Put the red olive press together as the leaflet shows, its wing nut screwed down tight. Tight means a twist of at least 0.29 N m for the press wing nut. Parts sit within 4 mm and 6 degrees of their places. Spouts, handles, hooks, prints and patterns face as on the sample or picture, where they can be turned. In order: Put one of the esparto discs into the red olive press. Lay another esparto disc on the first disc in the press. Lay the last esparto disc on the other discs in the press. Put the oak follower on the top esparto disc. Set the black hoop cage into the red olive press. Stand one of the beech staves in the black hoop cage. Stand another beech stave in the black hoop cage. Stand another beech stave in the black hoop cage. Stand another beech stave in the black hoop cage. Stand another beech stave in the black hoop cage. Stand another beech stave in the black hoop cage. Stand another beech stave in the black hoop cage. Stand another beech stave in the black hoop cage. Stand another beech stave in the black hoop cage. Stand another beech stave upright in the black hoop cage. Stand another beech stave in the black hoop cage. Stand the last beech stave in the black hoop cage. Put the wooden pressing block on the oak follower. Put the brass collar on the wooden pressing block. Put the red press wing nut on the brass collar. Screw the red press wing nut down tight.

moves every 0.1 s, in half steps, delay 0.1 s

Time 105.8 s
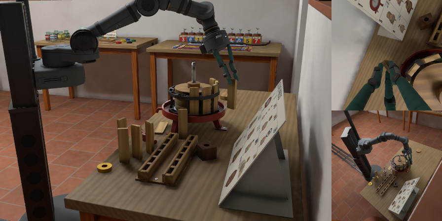C519 R565584595535587465430500428019e481511610

R479438595501486502500
R468442595500486500500
R451450590500486500500
R437460578500486500500
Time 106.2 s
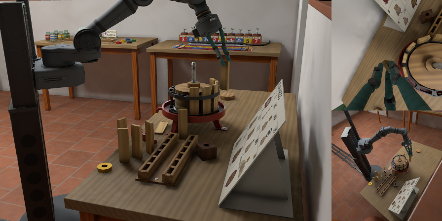C519 R559570616539587469438500421019e475502619

R427474554500488500500
R425488529501492502500
R440498507501494502500
R462504496
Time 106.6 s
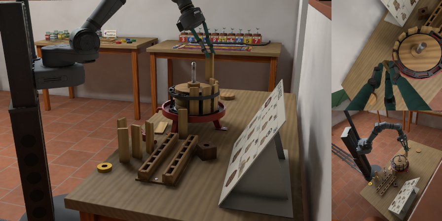C519 R544565626542586472445500416019e461491621

R482506494
R497504497501500502500
hold
hold
